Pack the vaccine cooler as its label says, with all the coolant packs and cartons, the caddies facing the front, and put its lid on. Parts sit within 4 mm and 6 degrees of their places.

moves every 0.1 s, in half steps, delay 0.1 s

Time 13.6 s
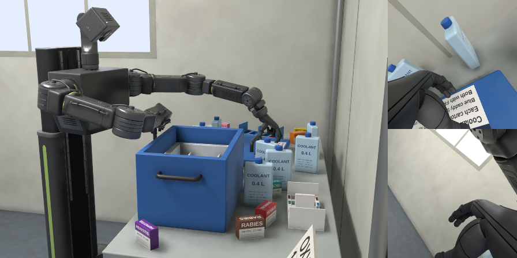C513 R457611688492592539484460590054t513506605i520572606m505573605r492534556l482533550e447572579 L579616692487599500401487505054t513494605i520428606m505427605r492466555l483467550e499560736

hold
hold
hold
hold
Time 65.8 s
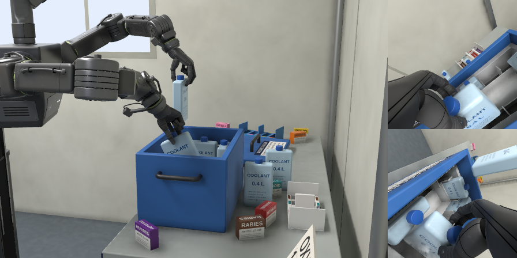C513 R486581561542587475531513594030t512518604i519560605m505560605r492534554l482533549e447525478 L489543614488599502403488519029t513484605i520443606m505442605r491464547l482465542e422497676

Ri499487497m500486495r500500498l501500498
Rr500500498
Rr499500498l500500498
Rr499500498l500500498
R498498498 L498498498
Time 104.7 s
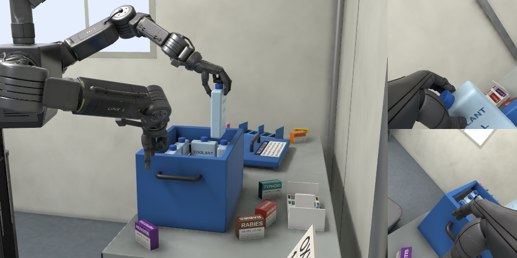C513 R470584517493599508493492599081t512490603i520589604m506589605r492533555l482532550e417525450 L520548579528596494407529522030t513484604i520441605m505441605r492464547l481464542e438492644

R489584494495456495500
R489584496495456495500
R489584498495456493500
R492584500497456493500
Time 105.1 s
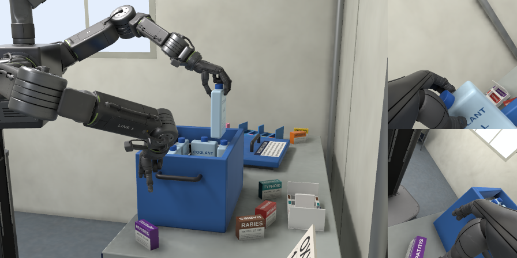C513 R469599515495600503467495594081t512490603i520589604m506589605r492533555l482532550e424528454 L520548579528596494407529522030t513484604i520441605m505441605r492464547l481464542e438492644

R492582500497458493500e545528534 Lt504473491i497513497m500512496
R494578499497458493500e545526536
R494566501497464494500e539522533
R496552501499472494500e529524527
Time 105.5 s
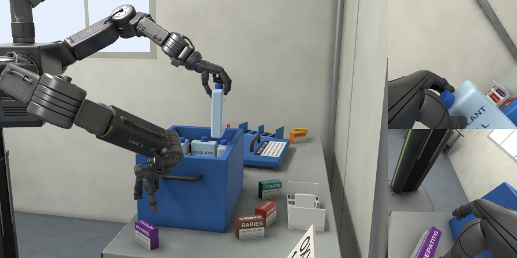C513 R468615515498600500441499581081t512490603i520589604m506589605r492533555l482532550e433534461 L520548580528596494407529522030t514483604i519440605m506441605r492464547l481464542e438492644

R496528501e517512515
R496512501500494498500e510504508 Lt500473491m499511496
Re505502505
hold
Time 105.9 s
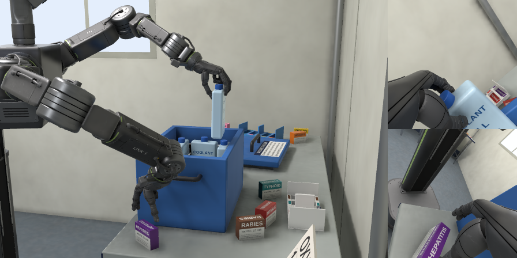C513 R468619515500600500436499577081t512490603i520589604m506589605r492533555l482532550e434536462 L520548579528596494407529522030t514483604i518440605m505441605r492464547l481464542e438492644

hold
hold
hold
hold
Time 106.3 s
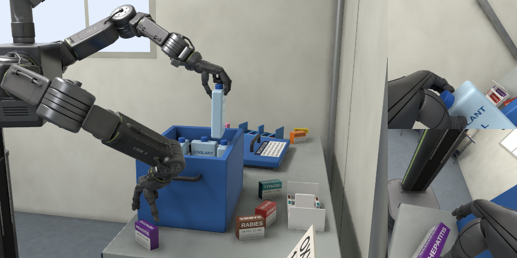C513 R468619515500600500436499577081t512490603i520589604m506589605r492533555l482532550e434536463 L520548580528596494407529522030t513483604i518440605m505441605r492464547l481464542e438492644

hold
R498496502 L495494505
Lt500473491i500513496
hold
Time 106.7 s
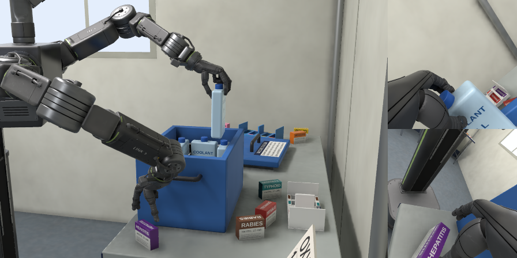C513 R468619515500600500436499577081t512490603i520589604m506589605r492533555l482532550e434536462 L520548580528596494407529522030t513483604i519440605m505441605r492464547l481464542e438491644

hold
hold
L491520504498502498500
L485546507496504499500
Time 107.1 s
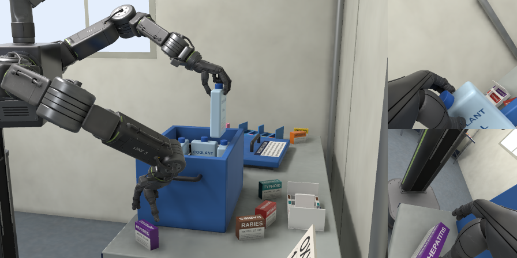C513 R468619515500600500436499577081t512490603i520589604m506589605r492533555l482532550e434536462 L520548580528596494407529522030t511484604i520441605m505441605r492464547l481464542e438491644

L485572507
L491582506e520550507
L494586503e522554498
L498584500e521554494
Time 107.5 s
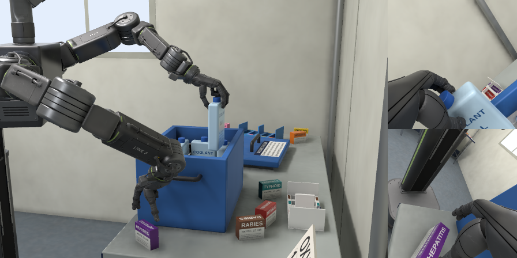C513 R468619515500600500436500577081t512490603i520589604m506589605r492533555l482532550e434536462 L518560581529595492407530523030t511484604i520441605m505441605r492464547l481464542e440498646

L502574500e521552492
L508566499e520550488
L506564499t504473492i499511497e517550491
L500568502e515556495
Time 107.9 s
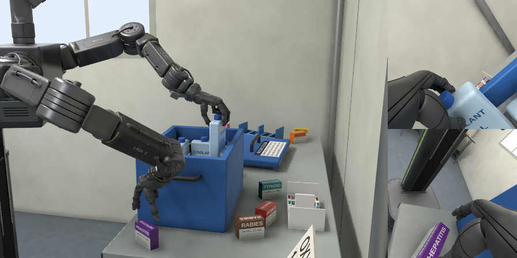C513 R468619515500600500436500577081t512490603i520589604m506589605r492533555l482532550e434536462 L519574580528596492407530523030t511484604i520441605m505441605r492464547l481464542e444507645

L494578503497500496500e514566499
L491584504497500494500e512570500
L491586504
L494580503
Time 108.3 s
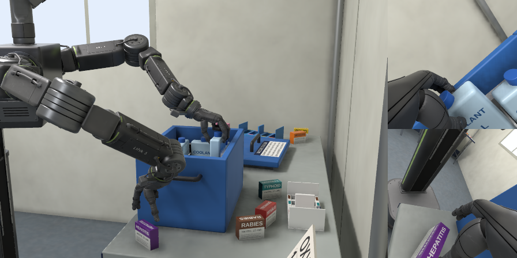C513 R468619515500600500436500577081t512490603i520589604m506589605r492533555l482532550e434536462 L519588580530595491408531522030t512484604i520441605m505441605r492464547l481464542e446517645

L496562501
L496542501
hold
hold
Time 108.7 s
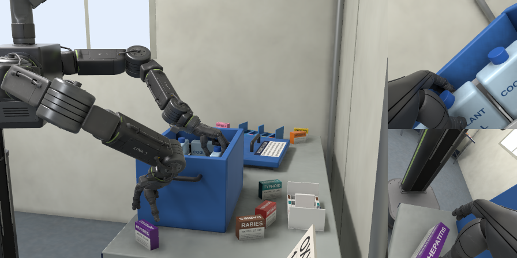C513 R468619515500600500436500577081t512490603i520589604m506589605r492533555l482532550e434536462 L519600580531595491408532522030t512484604i520441605m505441605r492464547l481464542e447528645

L496498503
hold
hold
R498514502 Lt502479494i499509498m500509497
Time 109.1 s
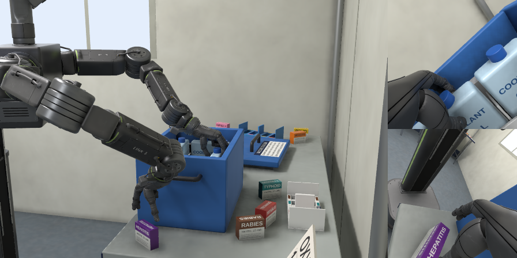C513 R468619515500600500436500577081t512490603i520589604m506589605r492533555l482532550e434536462 L519600580531595491408532522030t512484604i520441605m505441605r492464547l481464542e447528645

R496528503 Lt501493499i499503499m500503499
R496544503498500498500 L498496500t500501500i500499500m500499500
R498548502t500502501i500497501m500497500 L498490500t500501500i500499500m500499500
R498546500t500504501i500498501 L496474501t500501500i500498500m500498500
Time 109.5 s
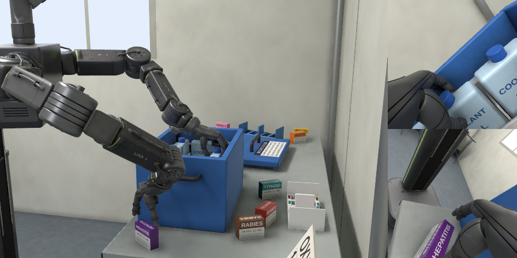C513 R468625515500600500436500577081t512490603i519589604m506589605r492533555l482532550e436539464 L519599580531595491408532522034t512486605i520439605m506439606r492464547l481464542e447528645

R498538500t500509503i500496502m500495501r500501498l500501499e513518516 L496452503t500502500i500498500m500498500e501464504
R496524501t500504500i500495500m500496500r500500501l500501500 L496424503t500504500i500495500m500495500r500501501l500501501e495440505
Rt501500500m500495500r500500501 L493406505502502500500t500502500m500496500e493424503
Rt500496499i500501500m500496500 L470414514508508509500t500506500i500491500m500492500r500502505l500501503e484414513
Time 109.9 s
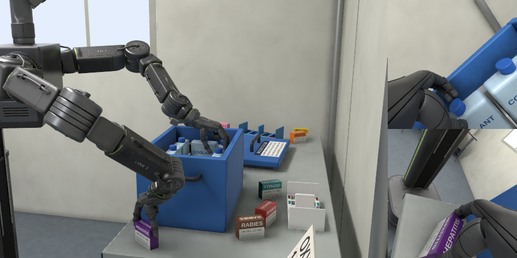C513 R468630515500600499436500577076t512496605i519584605m506584605r492534555l482533549e437541466 L519591580531595491408532523040t512488605i520436605m506436606r492465547l481465543e447523645

Rm500495500 L443436523514514520500t500510500i500488500m500488500r500501504l501502505e477420527
Rm500495500 L420462529517522527500t500514500i500486500m500484500e472434536
Rt500505501i500497501m499500500 L410476531518526529500t501516499i500484499m500483499r500500505l500500502e470450544
Rt500511502i500495501m500499500r500500499 L407482528515532528500t501514498m499486499l500500501e470460544
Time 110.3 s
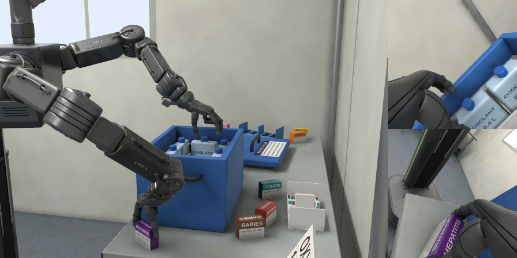C513 R468631515500600499436501577080t512491604i520587605m505580605r492534556l482533550e437542466 L509580584520598496408520533065t512499605i520422605m506422606r492466551l482467547e443509650

Rt500515503i500493501m500497500r500500497l501500498 L409482523513536526500i500493500l500500501e469462540
Rt500513502i500493501m500494500 L408482521513538524500t500504499e468474547
Ri500494501m500492500 L408480521510540521500i500498500m500499500l500500501e468480545
Rr500500498l500500498 L410480519508542519500l500500501
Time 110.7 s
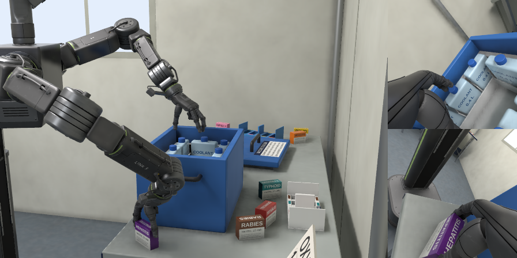C513 R468631515500600499436501577072t512497605i520583606m505581605r492534553l482533548e437542466 L493577588506600502415504552081t513510603i520412605m505411605r492466555l482467548e437502658

R498498502r500500498 L412478519505544517500l501500502
Rm500492500r500500498l500500498 L414480516505544513500l501500501
L415480516502544512500
Rr500500498l500501498 L417480515502544510500
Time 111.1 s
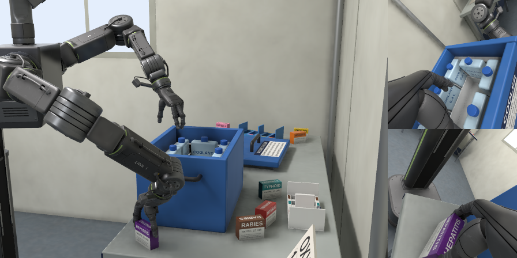C513 R468631515500600499436501577071t512497605i520582606m505580605r492533551l482533546e437542466 L478574591498600505431495572081t513510603i520411604m505411605r492466555l482467550e431499666

L417480515500546508500
L419480515499546504500
Rr500501498l500501498 L420482517496546503500e467518543
L422484517496546503500
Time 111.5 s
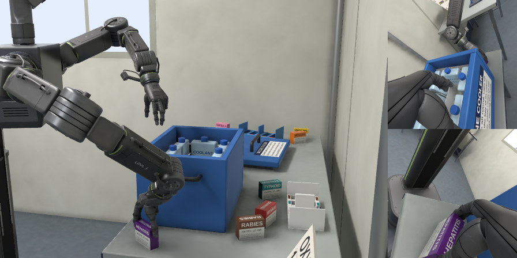C513 R468631515500600499436501577071t512497605i520582606m505580605r492533549l482534544e437542466 L464570593496600505453493588081t513510603i520411604m505411605r492466555l482467550e425501674

L424486516494546501500
L424488516494546499500
Rr500501499 L426492516493544497500
L428498516493542497500
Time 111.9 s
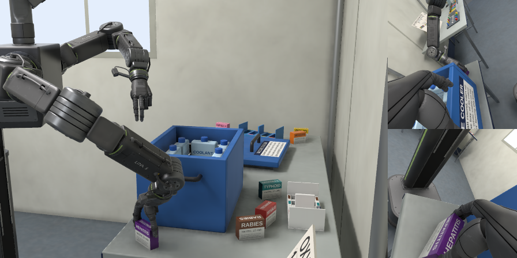C513 R468631515500600499436501577071t512497605i520582606m505580605r492534548l482535543e437542466 L452567596498600503478496598081t513510603i520411604m505411605r492466555l482467550e419504681

L435510514493540497500
L455530510496528499500
L476544504e503522506
L492538501e508512499
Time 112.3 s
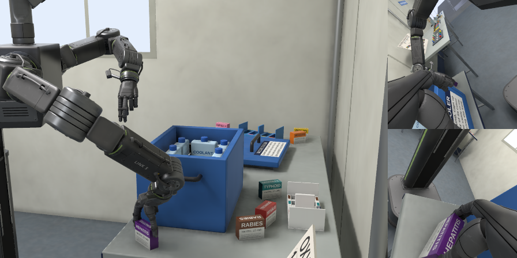C513 R468631515500600499436501577071t512497605i520582606m505580605r492535547l482535543e437542466 L442570598500600500499500600081t513510603i520411604m505411605r492466555l482467550e414510687

hold
hold
hold
hold
hold
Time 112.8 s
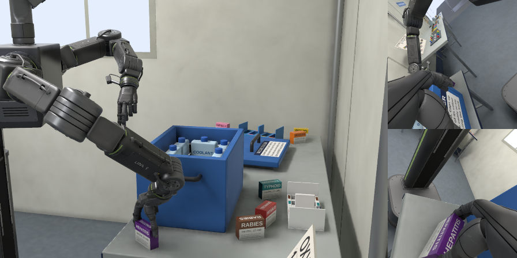C513 R468631515500600499436501577071t513497605i520582606m505580605r492535547l482535543e437542466 L442574598500600500500500600081t513510603i520411604m505411605r492466555l482467550e415512686

hold
L500500498
hold
hold
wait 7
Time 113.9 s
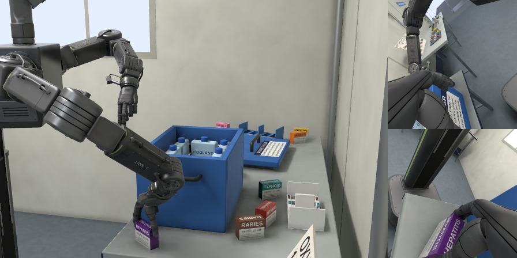C513 R468631515500600499436501577071t513497605i520582606m505580605r492535547l482535543e437542466 L442574597500600500499500600081t513510603i520411604m505411605r492466555l482467550e415512686

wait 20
R498472500500504500500 L500474502
R498442500502510498500 L503444504
R498406500501522496500 L512412512
R496384499501534496500e450444450 L522396520500502500500e479472506
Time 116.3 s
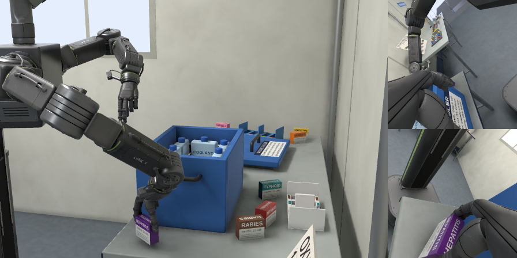C513 R468625515501600500439501579071t513497605i520582606m506580605r492535547l482535543e436540464 L443568598500600500499500600081t513510603i520411604m505411605r492466555l482467550e414511687

R498372500501542496500e439442448 L536402530500514500500e488480502
R498368500501546496500e436448451 L548420538500528500500e503490495
R499368504501546494500e433458458 L555446545498538500500e518502488
R501366508501546494500e439462467 L560464548498544500500
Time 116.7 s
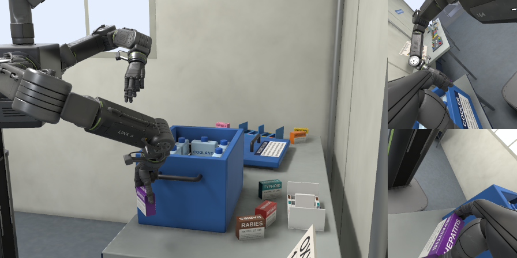C513 R468603515504600499460502592071t513497605i520582606m506580605r492535547l482535543e426530455 L449553603500600500509500600081t513510603i520411604m505411605r492466555l482467550e412507687

R509368517501546494500 L563482551500544500500
R518372529499548494500 L565494553500546500500
R531382545499548494500 L564508551500546500500e545506467
R542392561499548494500 L564522549500546500500e541472456
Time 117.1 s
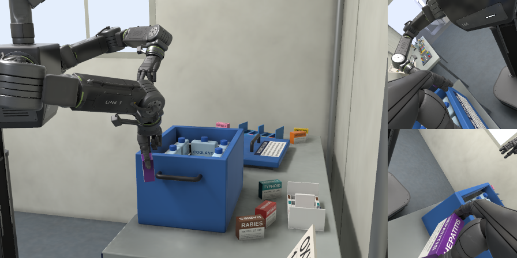C513 R471578519509600497492504600071t513497605i520582606m506580605r492535547l482535543e417523450 L462549613499600499539501592081t513510603i520411604m505411605r492466555l482467550e419509683

R553410576499546494500 L560542548502542500500e538446444
R561426586499546494500 L557560546502534498500e537436436
R569444595497546494500 L546582540504522497500
R574460602497546494500 L536598532
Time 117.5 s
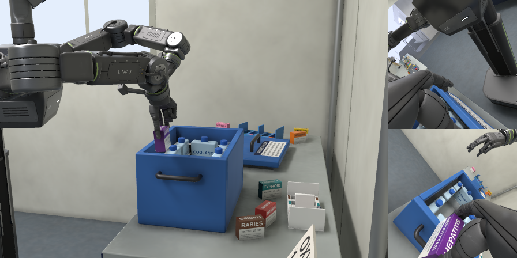C513 R481564533510599492520506598071t513497605i520582606m506580605r492535547l482535543e427514457 L472559621499600499558502581081t513510603i520411604m505411605r492466555l482467550e425501674

R575474608497546494500e586442592 L521596523
R578484610497548494500e582444603 L508580513
R578492610497548493500e581450617 L501548506500500498500
R578496610495548493500e575458628
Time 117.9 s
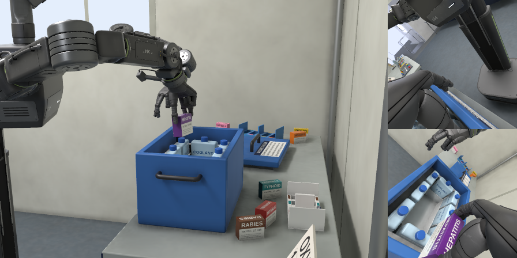C513 R493561550510599488543507590071t513497605i520582606m506580605r492535547l482535543e438506469 L475573623499600500559501581081t513510603i520411604m505411605r492466555l482467550e429507673

R578500610495546493500e569468638
R578500610495546495500e562482645
R579502607495546495500e553492653
R581502607495548495500
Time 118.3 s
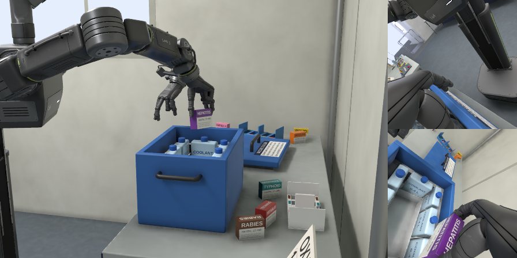C513 R509560571507598481569509572071t513497605i520582606m506580605r492535547l482535543e452500499 L475574624499600500559501580081t513510603i520411604m505411605r492466555l482467550e429508673

R579506605493546495500
R574512600493544495500
R552528574495538497500
R528540543497530496500
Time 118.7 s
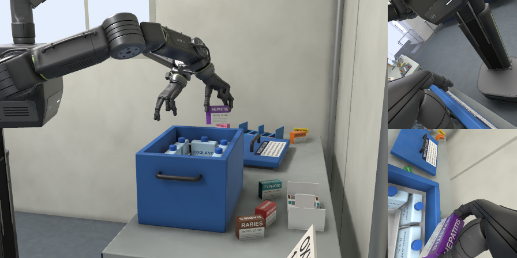C513 R521562588503597476586510551071t513497605i520582606m506580605r492535547l482535543e456504526 L475574624499600499559501580081t513510603i520411604m505411605r492466555l482467550e429508673

R511534514497518496500
R502520502
hold
hold
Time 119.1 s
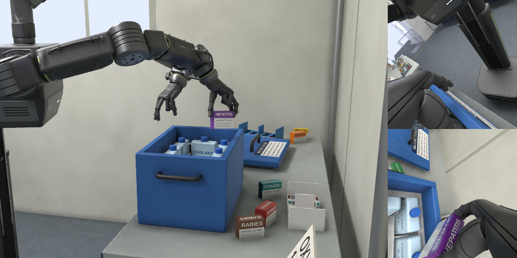C513 R523567591502597475589510544071t513497605i520582606m506580605r492535547l482535543e456508531 L475574624499600499559501580081t513510603i520411604m505411605r492466555l482467550e429508673

hold
hold
R497498496
R497498494 L497498496
R497498493 L497498494
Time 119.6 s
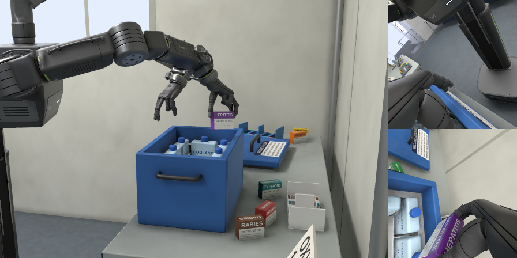C513 R523567591502597474589510544071t513497605i520582606m506580605r492535547l482535543e456508532 L475574624499600499559501581081t513510603i520411604m505411605r492466555l482467550e429508673

R497500493
hold
hold
hold
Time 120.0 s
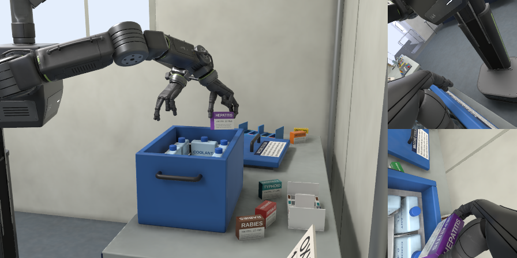C513 R523567590502597474589510544071t513497605i520582606m506580605r492535547l482535543e456508531 L475574623499600499559501581081t513510603i520411604m505411605r492466555l482467550e429508673

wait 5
B501501499
B504504495
B510510487
B517518477
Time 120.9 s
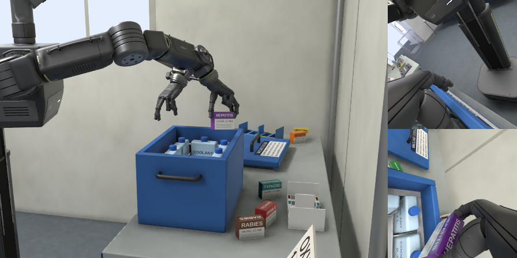C513 R524567589502597475590509543071t513497605i520582606m506580605r492535547l482535543e457508531 L476574623500600500560501580081t513510603i520411604m505411605r492466555l482467550e430508673

B525525468
B532531461
B537536454
B541540448
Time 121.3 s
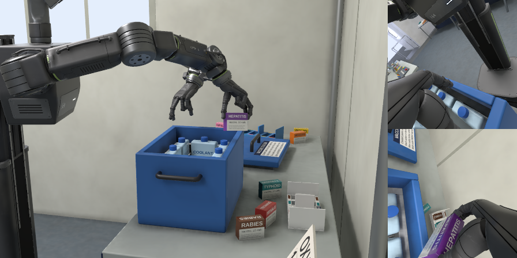C513 R536567585499597474594510534071t513497605i520582606m506580605r492535547l482535543e462508534 L492574624499600500568501573081t513510603i520411604m505411605r492466555l482467550e448508677

B545543443
B549545440
B550547438
B551547437
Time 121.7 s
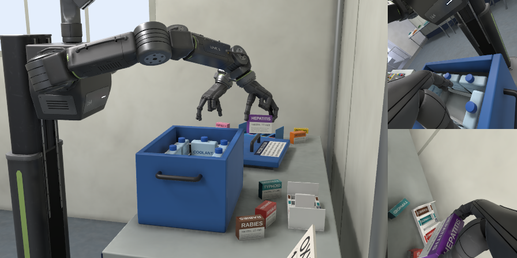C513 R557567573494597475598510515071t513497605i520582606m506580605r492535547l482535543e476508537 L521574620499600500581501559081t513510603i520411604m505411605r492466555l482467550e493508680

B550547438
R495496497 B548545440
B545542444
B541539449
